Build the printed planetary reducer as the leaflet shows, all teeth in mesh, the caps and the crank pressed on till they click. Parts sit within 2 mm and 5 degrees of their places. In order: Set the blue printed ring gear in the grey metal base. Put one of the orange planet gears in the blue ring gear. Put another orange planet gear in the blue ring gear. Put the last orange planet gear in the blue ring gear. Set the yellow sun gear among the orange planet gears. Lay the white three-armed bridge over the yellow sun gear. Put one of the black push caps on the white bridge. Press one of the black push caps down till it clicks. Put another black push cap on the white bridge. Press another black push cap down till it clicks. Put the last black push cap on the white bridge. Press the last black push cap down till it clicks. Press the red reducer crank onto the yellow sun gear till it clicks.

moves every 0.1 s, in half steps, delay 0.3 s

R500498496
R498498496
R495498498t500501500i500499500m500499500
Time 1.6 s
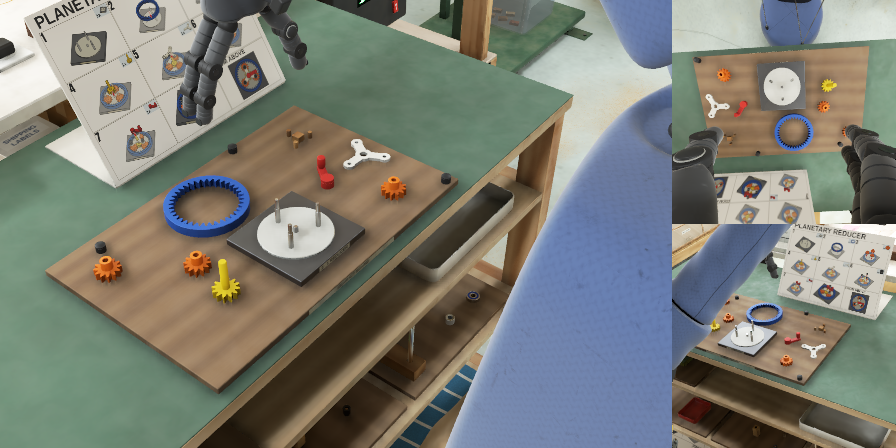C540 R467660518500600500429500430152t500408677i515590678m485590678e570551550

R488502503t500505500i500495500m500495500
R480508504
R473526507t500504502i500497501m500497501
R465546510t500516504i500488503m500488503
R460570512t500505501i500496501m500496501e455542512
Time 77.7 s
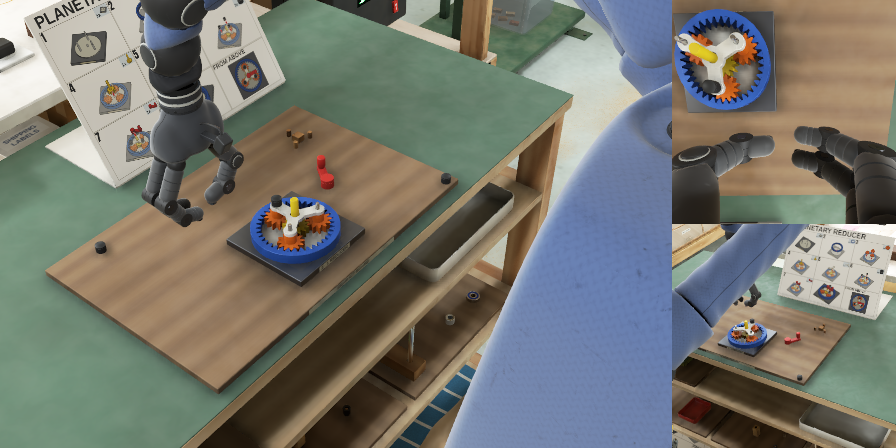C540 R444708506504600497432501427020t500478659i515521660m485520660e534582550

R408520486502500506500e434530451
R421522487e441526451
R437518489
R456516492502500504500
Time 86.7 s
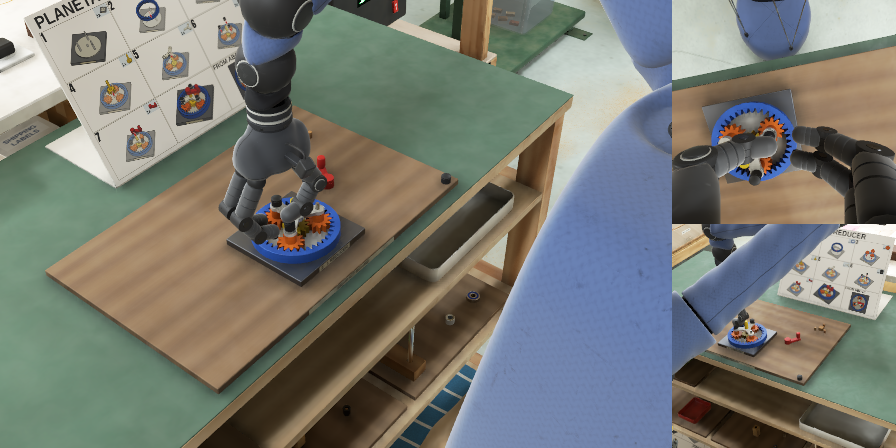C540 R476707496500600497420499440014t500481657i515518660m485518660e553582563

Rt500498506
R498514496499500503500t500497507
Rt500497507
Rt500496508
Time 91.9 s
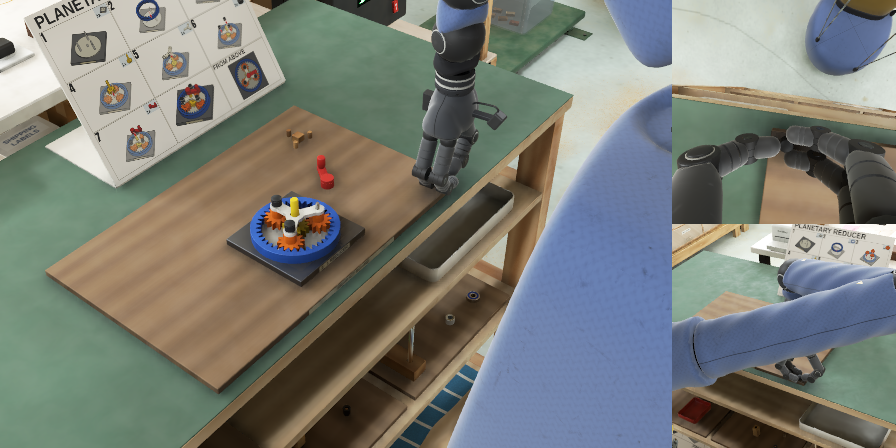C540 R541724543500600500445500416004t500485658i515511660m485512660e634601580

Rm500499499
hold
hold
R498488496500498500500
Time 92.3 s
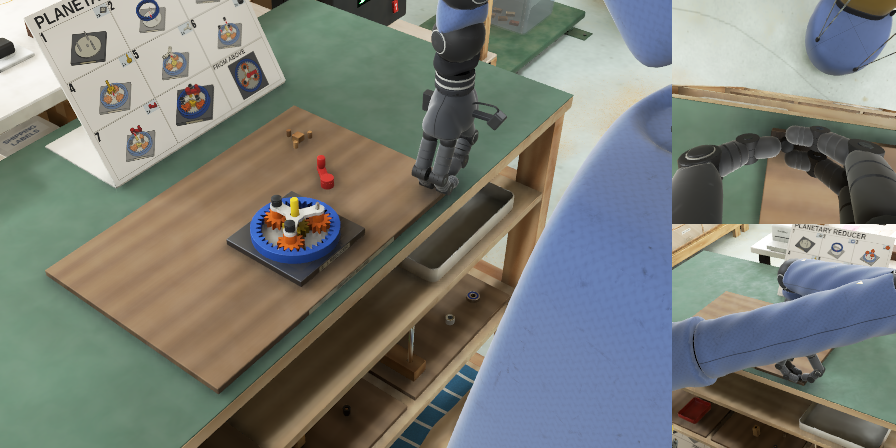C540 R541724543500600500445500416004t500485658i515511660m485512660e634601580

R495476493t500502500e505486496
R481456486500494500500e489474494
R467440477500488500500m500498499e475462493
R449430467500480500500i500498499e455452490
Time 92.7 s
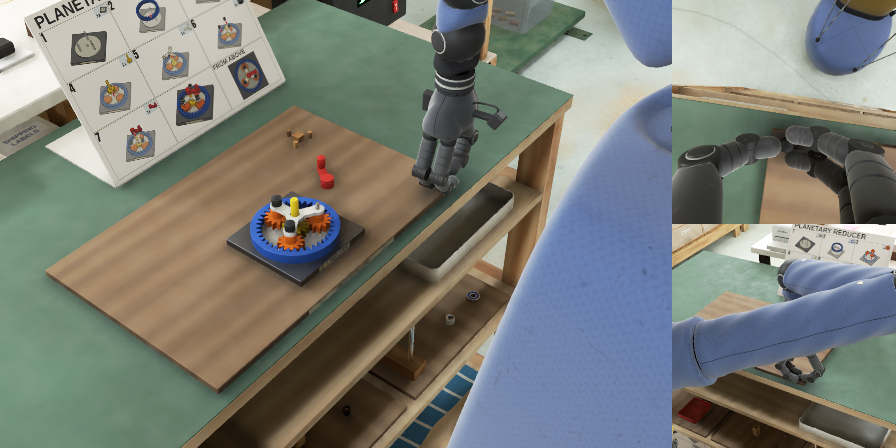C540 R541723543500600500445500416004t500485658i515511660m485512660e634600580

R435428458499474498500t500502499e436448492
R421438450499470498500e414450490
R412452445500466500500e405456490
R410470444498466501500e400468487
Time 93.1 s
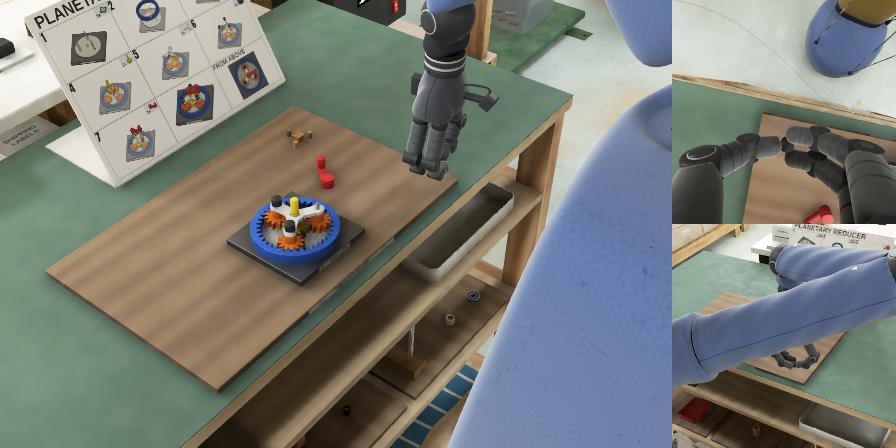C540 R534712539500600500453500412004t500485658i515511660m485512660e628592578

R411486442498466501500e398478488
R412498443498466501500e395488487
R412502445499466503500e398494484
R418508447499468503500
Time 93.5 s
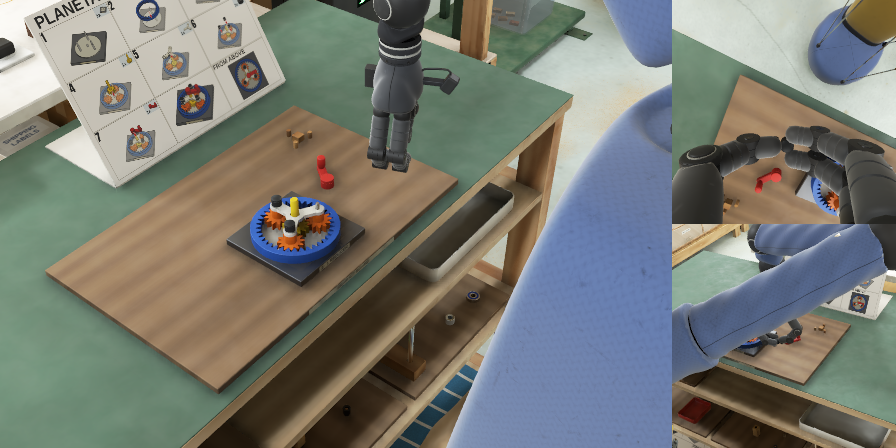C540 R517702529500600500474500403003t500485658i515511660m485512660e607581575

R429514454501472502500
R443516463501478502500
R459514474499484503500
R478510483498490501500
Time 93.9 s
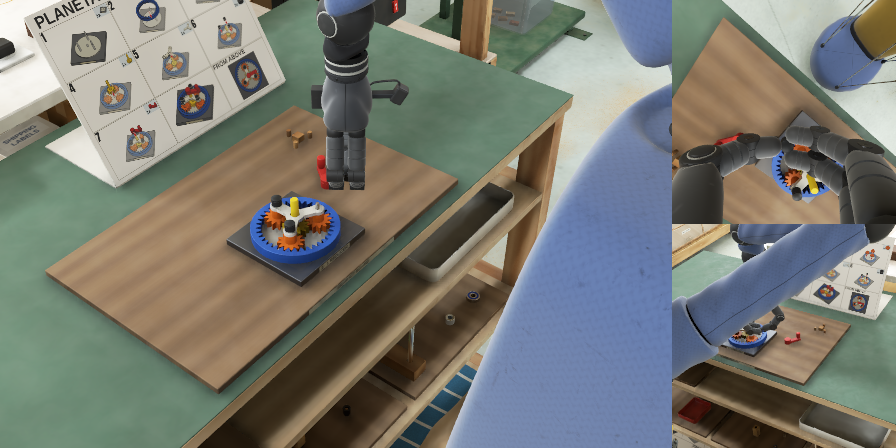C540 R499703517501600500499500400003t500485658i515511660m485512660e584578571

R492506492
R498502496
R498498496501500502500
hold
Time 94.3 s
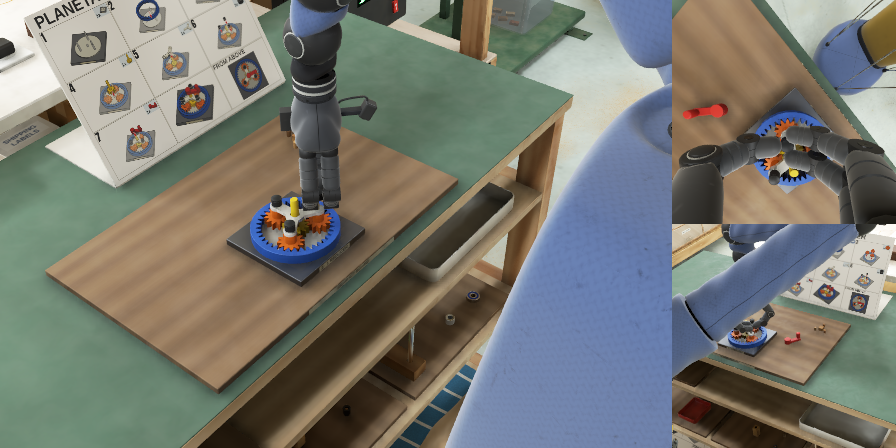C540 R489706512501600499511499401003t500485658i515511660m485512660e572580569

hold
R501498497
hold
hold
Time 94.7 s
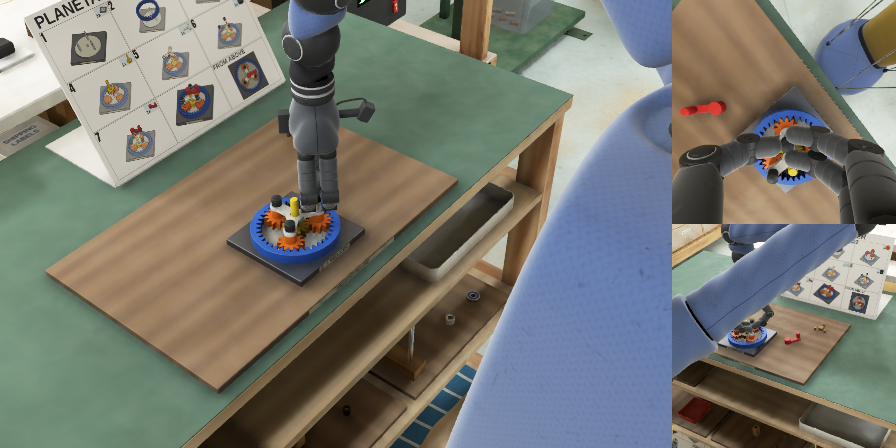C540 R489707511500600499512499401003t500485658i515511660m485512660e572580569

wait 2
R501502497504500498500e491494493
R501504497507500497500
R498504496
R498506496
R501510497
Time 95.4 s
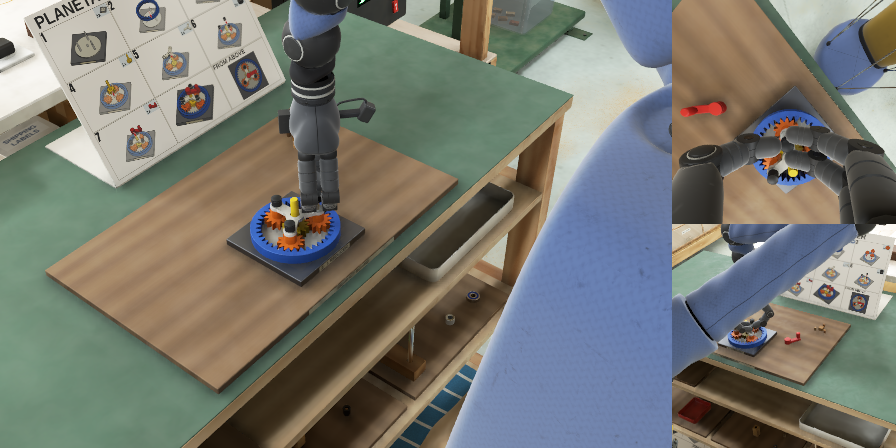C540 R489707512500600500512500401003t500485658i515511660m485512660e571580568

R501512497
R499508498
hold
hold
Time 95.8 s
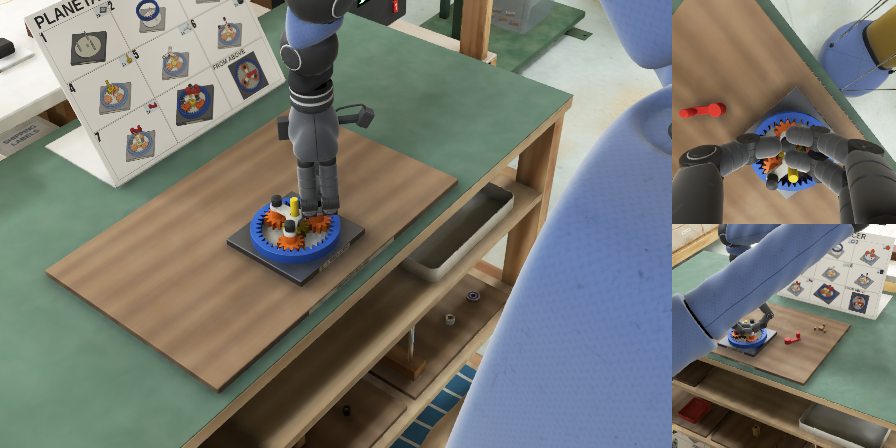C540 R489709512501600503512502401003t500485658i515511660m485512660e568580568

hold
Rt500500499i500500499m500500499
Rt500497500i500504500m500504500
Rt500495501i500507501m500506501
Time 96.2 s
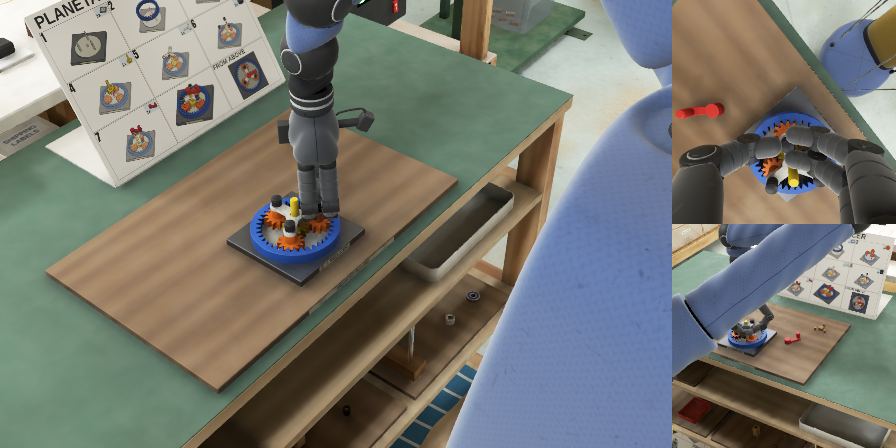C540 R489710512501600503512502401003t500486658i515511660m485512660e568581568

Rt500495501m500506501
R500498496i500505500
Rt500499500i500502500m500501500
hold
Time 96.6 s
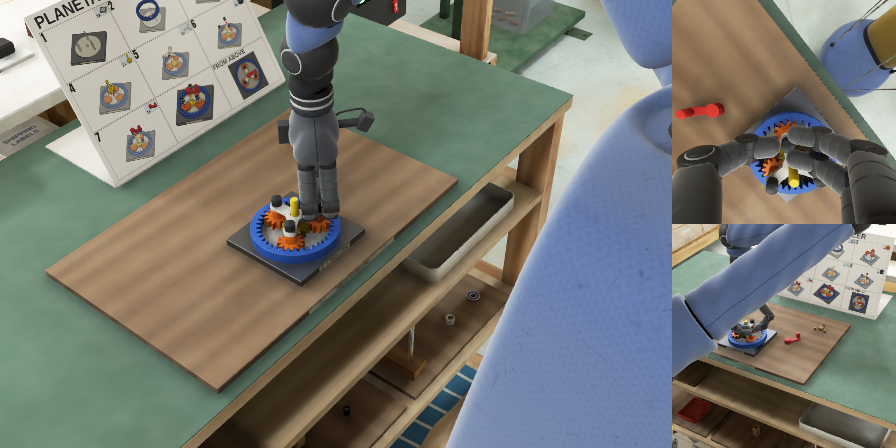C540 R489710512501600503512502401009t500483658i515514660m485515660e568581568

R501496497
R501490497
R500482496
R500478489
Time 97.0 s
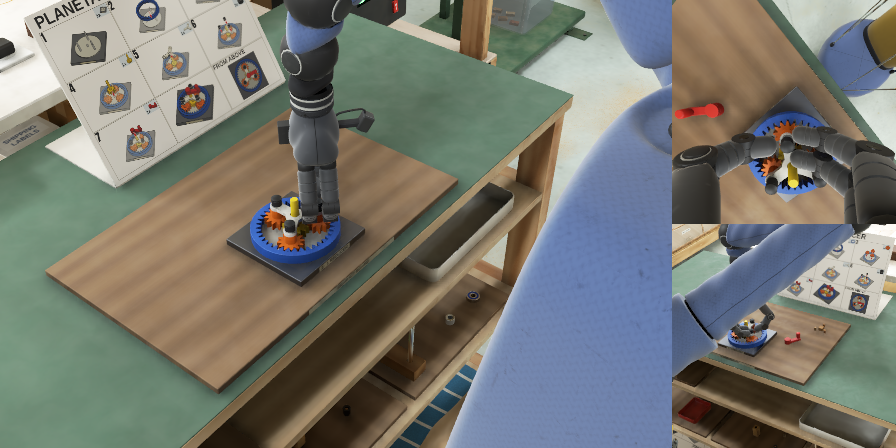C540 R489710512501600503512502401015t500480659i515518660m485518660e568581568

R501480480
R499486472
R500494470
R502500478
